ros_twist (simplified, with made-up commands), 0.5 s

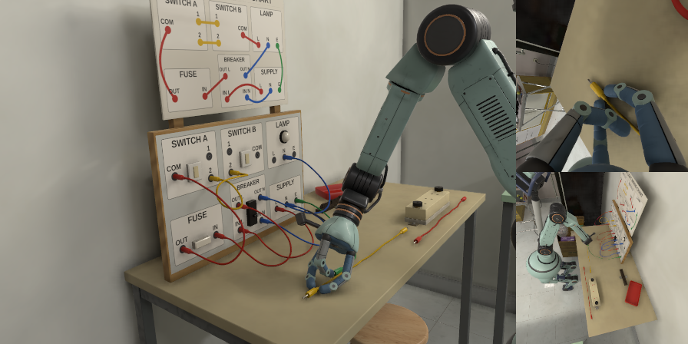R 343 167 14, 4 71 -71, -3 -71 -71, 23, tips 0 29 102, 15 4 145, -14 3 145. Base. Camera -84 804 425, 65 -73 -21, -75 -66 -6

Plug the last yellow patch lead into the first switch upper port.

twist: {linear: {x: 0.000, y: 0.000, z: -0.001}, angular: {x: 0.00, y: 0.00, z: 0.00}}
gripper: {position: 0.000}
thumb: {thumb_x: 0.000, thumb_y: -0.002, thumb_z: -0.004}
index: {index_x: -0.029, index_y: -0.028, index_z: -0.018}
middle: {middle_x: 0.028, middle_y: -0.029, middle_z: -0.019}
cmd_vel: {linear: {x: 0.000, y: 0.000}, angular: {z: 0.000}}
